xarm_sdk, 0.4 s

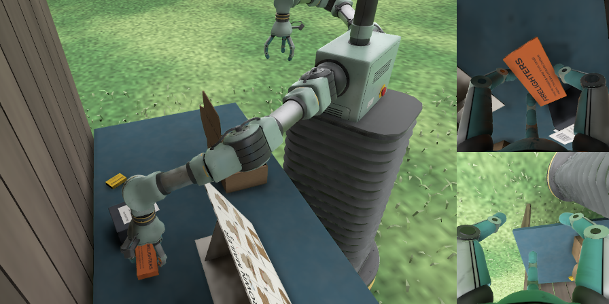R 427 -179 289, 0 0 -100, -34 94 0, 97, tips 0 -56 146, 49 28 146, -49 28 146. L 207 802 63, 2 7 -100, 57 82 7, 61, tips 0 45 146, 28 -21 145, -29 -21 145. Base. Camera -345 1076 853, 53 -60 -61, -77 -64 -3
right.set_servo_cartesian([427.0, -178.7, 288.6, 179.9, -0.2, -160.2])
right.set_gripper_position(581)
right.move_thumb(0.0, -56.5, 146.3)
right.move_index(48.7, 28.3, 146.1)
right.move_middle(-49.2, 28.4, 146.3)
left.set_servo_cartesian([206.8, 801.8, 63.4, 176.1, -1.4, 145.5])
left.set_gripper_position(367)
left.move_thumb(0.0, 45.5, 146.4)
left.move_index(27.8, -21.2, 145.1)
left.move_middle(-28.6, -20.9, 145.2)
base.move(0.0, 0.0, 0.0)

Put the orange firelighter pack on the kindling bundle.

right.set_servo_cartesian([427.0, -178.9, 288.8, 179.9, -0.1, -160.2])
right.set_gripper_position(585)
right.move_thumb(0.0, -56.7, 146.3)
right.move_index(49.1, 28.4, 146.1)
right.move_middle(-49.5, 28.7, 146.3)
left.set_servo_cartesian([206.5, 801.8, 176.1, 176.2, -1.4, 145.5])
left.set_gripper_position(277)
left.move_thumb(0.0, 31.3, 143.7)
left.move_index(21.6, -13.0, 143.1)
left.move_middle(-22.6, -13.0, 143.2)
base.move(0.0, -0.1, 0.0)
